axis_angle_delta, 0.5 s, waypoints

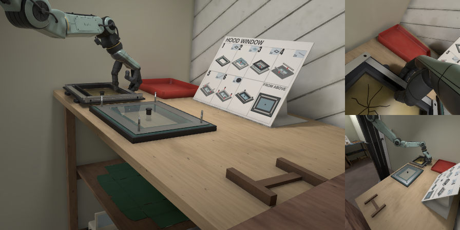R 680 378 32, -13 0 -99, 99 3 -13, 44, tips 20 24 149, 31 87 150, 8 87 149, -13 49 71. Base. Camera 216 -880 283, 47 84 -26, 88 -48 5

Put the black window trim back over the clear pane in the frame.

position: 0.0 0.0 1.6; rotation: -0.04 1.00 0.05 3.2; gripper: 2.9; thumb: 0.6 5.0 -2.0; index: -0.3 -2.5 -0.7; middle: -0.1 -2.4 -0.9; ring: 0.0 0.2 -0.4
base: 0.0 0.0 0.0
